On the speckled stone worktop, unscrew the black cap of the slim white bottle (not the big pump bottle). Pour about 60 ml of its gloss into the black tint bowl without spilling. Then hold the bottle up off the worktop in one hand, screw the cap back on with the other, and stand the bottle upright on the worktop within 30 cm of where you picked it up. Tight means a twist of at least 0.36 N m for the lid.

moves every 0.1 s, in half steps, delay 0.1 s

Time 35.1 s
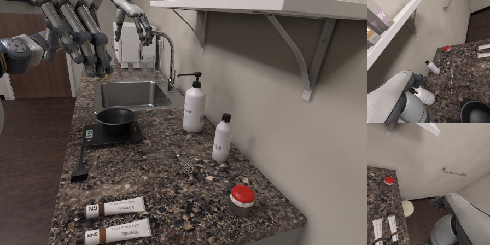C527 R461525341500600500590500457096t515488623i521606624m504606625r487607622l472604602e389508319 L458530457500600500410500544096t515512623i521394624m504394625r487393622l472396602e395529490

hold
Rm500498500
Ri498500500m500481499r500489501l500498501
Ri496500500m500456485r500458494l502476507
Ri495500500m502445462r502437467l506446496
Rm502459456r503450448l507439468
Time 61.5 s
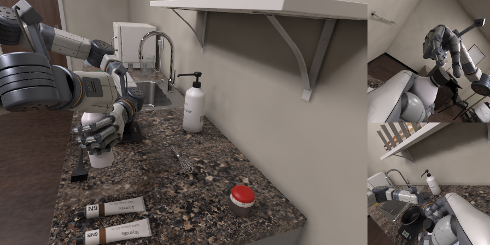C527 R452548370450550571582500558023t515520624i515574625m506542577r490540566l479539559e394543313 L444571366421517441441508581009t514462619i525442622m504435622r488431622l468425608e429544463

Rt500499501i500502501m500501499 Li495516495l500507500
Rt500491502i501511502m500502512
Rt500480501i504521501m499512533 Li499520493l501502500
Rt500474499i507526499m498541546
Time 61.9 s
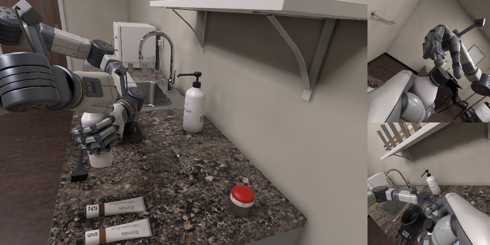C527 R452548370450550571582500557033t515514625i516582627m506543583r490540566l479539559e394543313 L444571366421517441442508581010t515462619i521440623m504435622r488431622l467428608e429544463

Rt500477497i506520497m501553535
Ri505511498m502546515 Lt507464481i496518494l501506500
Ri502504499m502528502
hold
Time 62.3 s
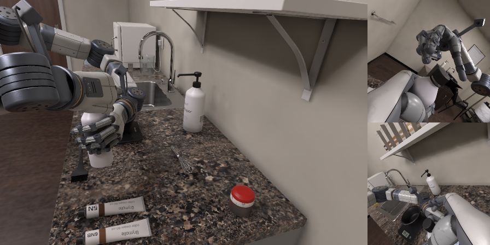C527 R452548370450550571582500557096t515489623i523606624m506598626r490540566l479539559e394543313 L444571366421517441442508581010t515462619i523441622m504435622r488431622l468426608e429544463

Lt507464480i498521492l502503500
hold
Rt500502501i500499501m500499500
R500498500497504501500t500517502i500488501m500488500 Li492515495l500507500
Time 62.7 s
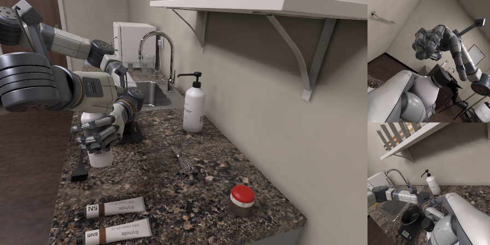C527 R452548370450550571582500557096t515488623i524606624m506606625r490540566l479539559e393543313 L444571366421517441441508581009t516462619i529443622m504435622r488431622l472425608e429544463

R499498502493508501500i500486501 L500500500500498500500
R497498501487516500500t500513500i500487500m500489500 L500500500500494500500
R496496503479526502500t500508499i500489500m500488500 L500498500500490500500t507464481i497520493
R495492504471534503500t500511500i500488500m500488500 L500498500499488502500i498521492l502503500
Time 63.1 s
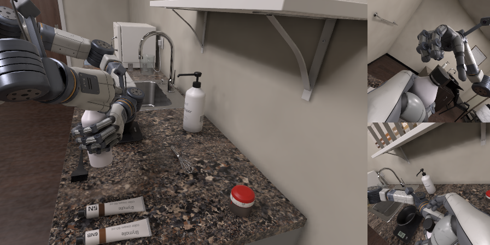C527 R452548370456555571587505549072t515505625i524590625m506593625r490540566l479539559e392544310 L444571366423517439439508579009t516462619i521440622m504435622r488431622l469428608e429544464

R495490504465540502500t500507500i500488500m500488500 L500500500501486503500
R495492506462542503500t500505500i500495500 L501500498501486503500t506464480i500520493l502500500
R492492507461544505500t500503500i500496500m500495500 L503498499501486503500t506461476i503523491l502498501
R494492508463544506500t500503500m500496500 L500500500501486503500
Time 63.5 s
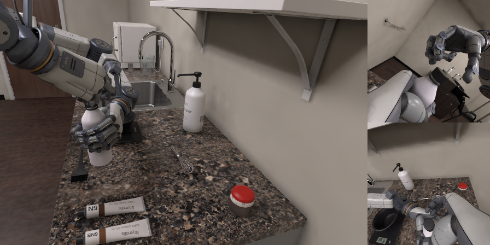C527 R452547371475573564597517518050t515513624i524578625m506580626r490540566l479539559e388539302 L445571365429515431431507572009t516462619i516441621m504435622r488431622l471430608e426544467

R495492509462544503500t500503500 L500498500499486502500t507463479i502521492l500502500
R495494509462544503500t501512498i500494499m500493498r500500499l500500499 L501498498499486502500t507464480i499519493
R495496509463544506500t500501500i500499500m500499500r500500501l500499500 L501500498501486503500
R495498509463542506500t500499500i500501500 L502500501501486503500i497518494l498506500
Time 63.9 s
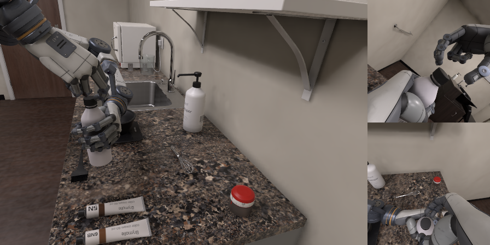C527 R451547372493590543595519475037t516522624i524573625m506574625r490540566l479539559e393523306 L445570365438514423423505563008t516461619i520442621m504435622r488431622l472428609e423544471

R496500512461542505500r500500501l500500501e531440558 L502500501501486503500
R496506512462542503500e528436568 L501498498501486503500i500520493l499501500
R497514510464542504500e520434571 L500498500501486503500
R498520508469538504500e514442573 L500500500502486501500
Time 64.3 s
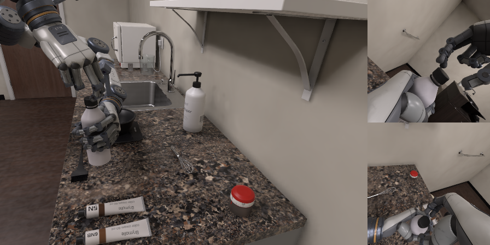C527 R451548373500598520583511446043t515518624i524576625m506576625r490540567l479539560e398513316 L446570364445513417417503555008t516461619i524441622m504435622r488431622l472428608e421544472

R500524504474530502500e510460564 L500500500502490501500i495518494l499506500
R499520502480522503500e506476550 L500500500501494503500
R499514502487514503500e502484535 L501498498502496501500
R499508502493506501500 Lt507464480i496520493l500505500
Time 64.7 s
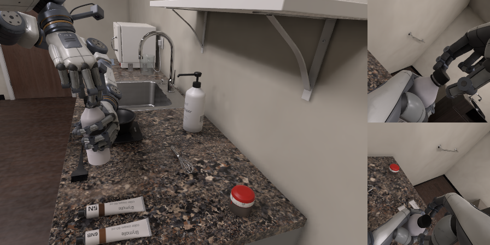C527 R451552373500600502570502428043t515518624i524576625m506576625r490540567l479539560e400504330 L446570364451513414413501549009t516461619i524441622m504435622r488431622l472427608e419545474

L500498500500498500500
hold
hold
R500500500500502500500t500501500i500499500m500498500
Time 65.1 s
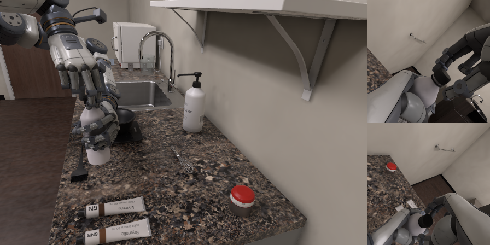C527 R451553373500600500569500427043t515518624i524576625m506576625r490540567l479539560e400503332 L446570364452513413412501548009t517462619i528441622m504435622r488431622l474427608e419545474

R502500501500512500500t500512500i500488500m500488500 L500500500499490502500
R503498504500520500500 L499500497498480504500
R504498505500522500500t500505499i500498499m500497499r500500499 L497500496499476506500t507463480l499506500
R505498503500522500500t502523492i499490496m499490495r500500497l500500498 L499500497500476504500
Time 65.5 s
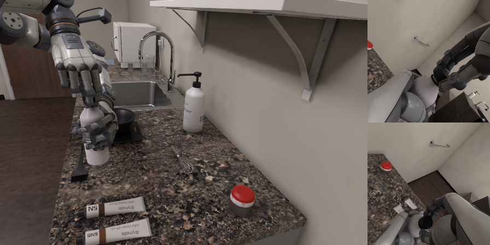C527 R451552374500600500559500419024t515528624i524567625m506566625r490540566l479539560e401503336 L447570364463511408407499537009t518462619i528442622m504435622r488431622l475427608e414550476

R504500502500514500500t504537483i498482493m499482491l501500497 L500500500501486503500
Rt505538482i498481494m499480491r500500497
R501498498t507543477i497479493m499477489r500500497l501501497
Rt508546472i496478491m499476487r500500497
